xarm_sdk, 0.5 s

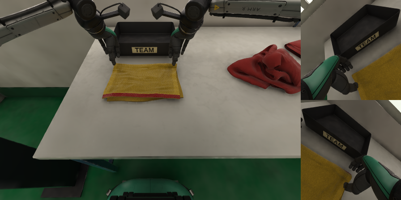R 634 -95 854, -15 5 -99, 99 0 -15, 47, tips 15 16 124, 21 78 125, 4 78 125, -12 78 121, -28 80 109. L 637 147 854, -15 -5 -99, -99 0 15, 47, tips 15 -16 124, 21 -78 125, 4 -78 125, -13 -78 122, -27 -80 109. Base. Head 0 38. Camera 205 0 1152, 58 0 -81, 0 -100 0
right.set_servo_cartesian([633.7, -95.2, 854.1, -171.1, -2.9, 89.6])
right.set_gripper_position(416)
right.move_thumb(14.8, 15.9, 124.5)
right.move_index(21.1, 77.7, 125.1)
right.move_middle(4.1, 78.1, 125.1)
right.move_ring(-12.3, 78.5, 121.5)
right.move_little(-28.0, 80.1, 109.3)
left.set_servo_cartesian([636.9, 147.3, 854.0, 171.1, -2.6, -89.4])
left.set_gripper_position(414)
left.move_thumb(14.7, -15.8, 124.4)
left.move_index(20.7, -77.6, 125.2)
left.move_middle(3.9, -77.6, 125.2)
left.move_ring(-12.6, -78.1, 121.5)
left.move_little(-27.1, -79.9, 109.3)
base.move(0.0, 0.0, 0.0)
head.move(0.0, 38.0)

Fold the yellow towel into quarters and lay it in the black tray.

right.set_servo_cartesian([630.7, -103.2, 893.2, -173.8, -3.0, 89.7])
right.move_thumb(14.8, 15.5, 124.3)
right.move_index(21.1, 78.0, 125.2)
right.move_middle(4.2, 78.6, 124.9)
right.move_ring(-12.5, 78.6, 121.4)
right.move_little(-28.0, 80.3, 109.3)
left.set_servo_cartesian([634.1, 156.3, 894.1, 173.7, -2.7, -89.4])
left.set_gripper_position(411)
left.move_thumb(14.7, -16.1, 124.3)
left.move_index(20.7, -77.8, 125.3)
left.move_middle(3.8, -78.2, 125.0)
left.move_ring(-12.5, -78.0, 121.4)
left.move_little(-27.1, -80.1, 109.3)
base.move(-0.2, -0.1, 0.0)
